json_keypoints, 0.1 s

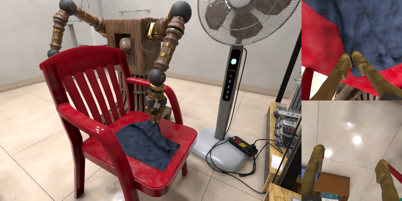R 475 -239 452, 0 0 -100, 0 100 0, 100. L 431 452 419, 1 -2 -100, 75 -66 2, 2. Camera 987 797 826, -75 -50 -42, -56 83 0
{"right": {"points": [475.1, -238.8, 572.5, 474.8, -298.8, 452.5, 474.8, -178.8, 452.4]}, "left": {"points": [430.3, 454.3, 539.1, 439.7, 445.1, 419.3, 423.1, 459.5, 418.9]}}

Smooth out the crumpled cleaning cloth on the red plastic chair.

{"right": {"points": [475.0, -238.7, 572.6, 474.9, -298.7, 452.6, 474.9, -178.7, 452.6]}, "left": {"points": [429.6, 447.0, 553.8, 432.9, 441.1, 433.5, 415.9, 451.7, 434.2]}}
